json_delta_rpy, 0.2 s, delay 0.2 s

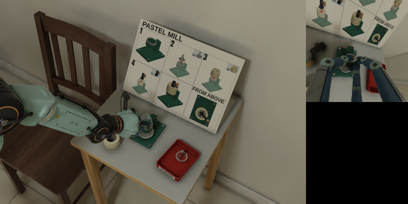R 602 -18 107, 79 -1 -62, 0 -100 2, 7, tips 0 -22 146, 6 2 147, -6 2 148. Base. Camera 136 -567 1128, 42 46 -79, 74 -67 0

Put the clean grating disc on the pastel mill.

{"arm": {"grip": 0.00, "index": {"index_x": 2.3, "index_y": 0.9, "index_z": 1.2}, "middle": {"middle_x": -1.8, "middle_y": 0.7, "middle_z": 0.6}}}
